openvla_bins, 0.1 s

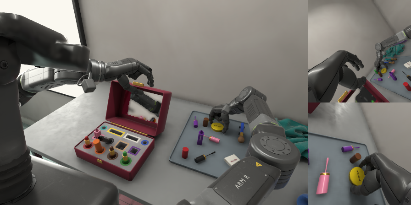R 287 105 848, 0 85 53, -49 -47 74, 41, tips 15 8 125, 15 84 126, 6 44 74, -10 40 66, -21 39 60. L -30 -49 593, 56 53 64, -71 70 4, 25, tips 15 -27 124, 24 -66 125, 6 -67 125, -10 -40 66, -22 -39 60. Base. Camera 559, 0 -85 -53

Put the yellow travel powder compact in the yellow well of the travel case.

128 128 128 128 128 128 97 128 128 128 128 128 128 128 128 128 128 128 128 128 128 128 128 128 128 128 128 128 65 128 128 128 128 128 128 128 128 128 128 128 128 128 128 128 128 128 128
